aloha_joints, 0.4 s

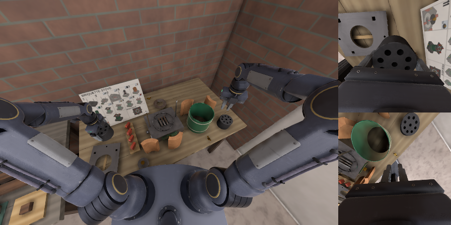R joints 6 13 -6 96 -20 68 18, 426 -345 1103, -1 0 -100, -39 -92 0, 19. L joints 29 26 4 106 -30 43 81, 404 394 945, 0 1 -100, 100 -7 0, 99. Torso joints 587. Base. Camera 45 -4 1593, 60 -4 -80, -6 -100 0
[0.510, 0.462, 0.066, 1.842, -0.524, 0.745, 1.422, 0.90, 0.102, 0.236, -0.105, 1.672, -0.346, 1.191, 0.318, 0.18, 0.587, 0.000, 0.000, 0.000]

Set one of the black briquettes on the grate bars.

[0.236, 0.335, 0.093, 2.038, -0.540, 0.789, 1.725, 0.81, 0.103, 0.235, -0.105, 1.673, -0.345, 1.190, 0.317, 0.18, 0.588, 0.000, 0.000, 0.000]
